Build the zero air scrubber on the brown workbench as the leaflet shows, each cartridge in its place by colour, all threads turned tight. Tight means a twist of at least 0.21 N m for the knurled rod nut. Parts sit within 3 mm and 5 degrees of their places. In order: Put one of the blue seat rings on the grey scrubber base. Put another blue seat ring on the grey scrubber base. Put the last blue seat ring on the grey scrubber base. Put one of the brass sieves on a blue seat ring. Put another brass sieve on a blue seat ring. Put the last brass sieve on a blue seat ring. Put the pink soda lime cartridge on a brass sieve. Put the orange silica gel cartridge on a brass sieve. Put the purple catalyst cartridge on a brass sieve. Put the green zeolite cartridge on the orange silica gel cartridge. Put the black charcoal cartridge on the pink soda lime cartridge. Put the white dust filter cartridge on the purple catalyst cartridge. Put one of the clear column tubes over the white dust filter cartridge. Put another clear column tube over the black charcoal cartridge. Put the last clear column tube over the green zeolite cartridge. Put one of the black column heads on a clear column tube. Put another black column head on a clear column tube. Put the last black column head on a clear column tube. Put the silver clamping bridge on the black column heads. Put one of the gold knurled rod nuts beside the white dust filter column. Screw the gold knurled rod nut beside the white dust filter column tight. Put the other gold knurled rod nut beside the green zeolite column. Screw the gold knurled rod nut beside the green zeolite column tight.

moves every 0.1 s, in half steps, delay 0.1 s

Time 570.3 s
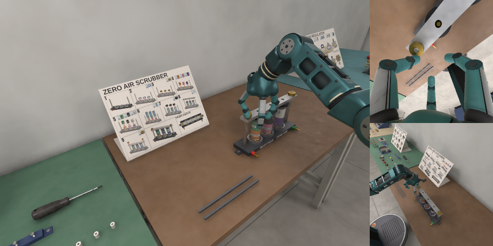C532 R555592395500600500575500434062t500463651i535520653m465520652e588555325

R505500531t500493502
R515500528t500497501
R519500519
R520500512t500502499
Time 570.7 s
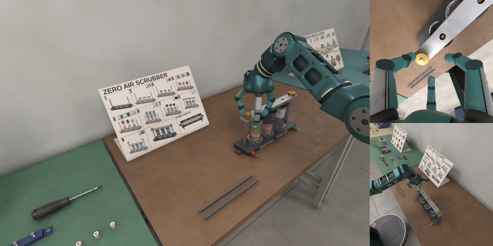C532 R555593400500600500575500434068t500454654i535520653m465520652e588554328

R521500505t500504499
R521500501t500504499
R523500493t500505499
R520500483t500506499
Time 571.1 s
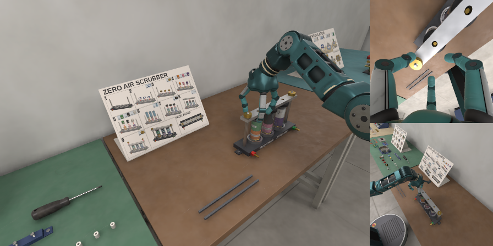C532 R560592402500600501575500434067t500454653i535520653m465520652e589554329

R513500478t500506499
R506500472t500507499
R496500471
R486500473
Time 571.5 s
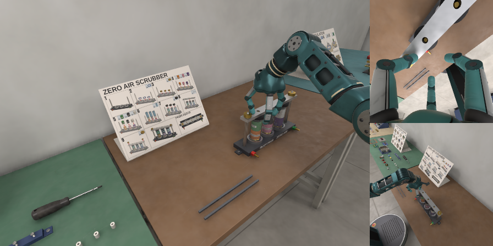C532 R563593398500600500574500433062t500462652i535520653m465520652e591556324

R480500479t500500501
R478500487t500498501
R478502496t500497501
R477502498t500495501
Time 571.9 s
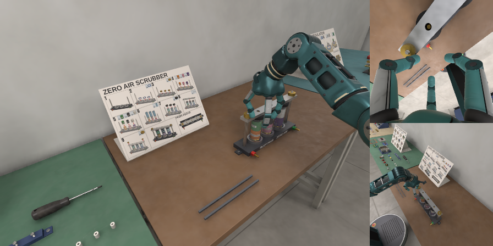C532 R560593394500600500575500434061t500464652i535520653m465520652e590556322

R480500492t500493501
R485500488t500491501
R493500490t500496500
Rt500501500
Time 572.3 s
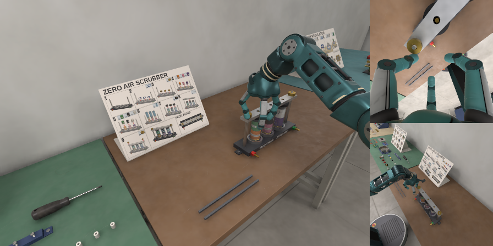C532 R556593392500600500575500434064t500459653i535520653m465520652e590556321

Rt500502500
hold
R501500502
R503500510
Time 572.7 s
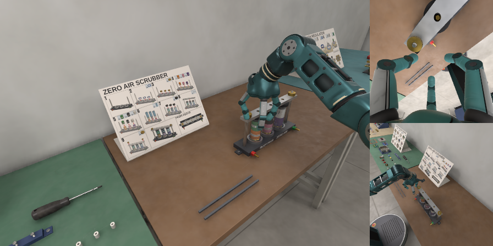C532 R556593391500600500575500434064t500459653i535520653m465520652e590556321

R505500518
R497500520
R489500517
R490498523
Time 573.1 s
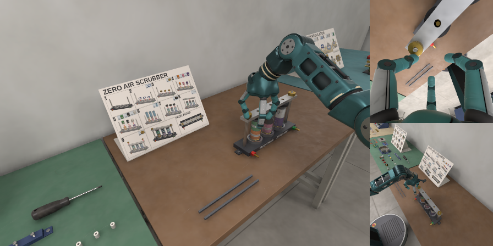C532 R556593394500600500575500434062t500462652i535520653m465520652e589556323

R495498530t500496501
R503500532
R514500531t500497500
R521500523
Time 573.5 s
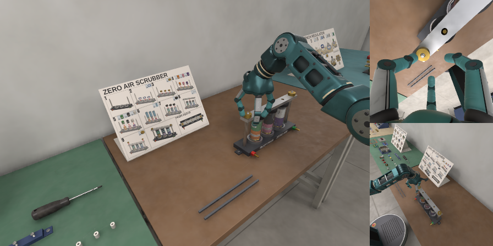C532 R554592398500600500576500435065t500458653i535520653m465520652e588555327

R524500517
R525500505t500504499
R523500497t500504500
R522500491t500505499
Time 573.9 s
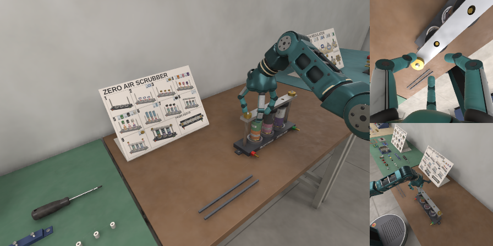C532 R559593402500600500575500434067t500455653i535520653m465520652e589554329

R519500484t500506499
R513500478t500505499
R506502472
R496500471t500504500
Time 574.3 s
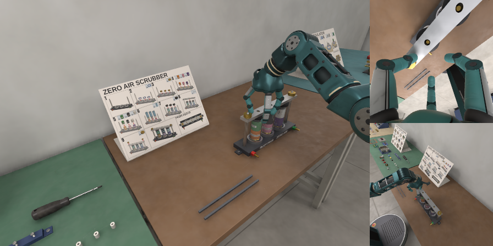C532 R563593400500600501575500433064t500459652i535520653m465520652e590555326

R488500472
R480500479
R479500486t500498500
R489500483t500497500
